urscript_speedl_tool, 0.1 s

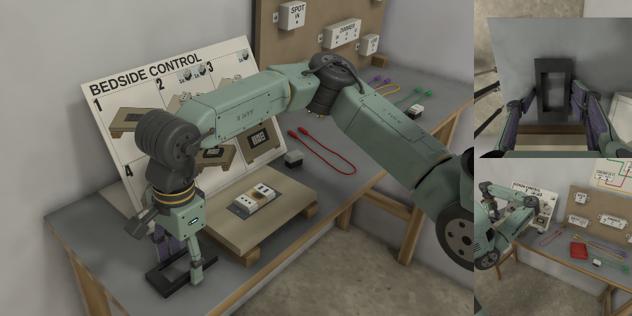R -96 527 473, 0 100 0, -70 0 71, 65. Base. Camera 546, 0 55 83, 100 0 0

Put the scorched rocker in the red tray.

speedl(in_tool([0.002, 0.001, -0.004, 0.00, 0.00, 0.00]), a=5)
rq_move(112)
set_base([0.000, 0.000, 0.00])
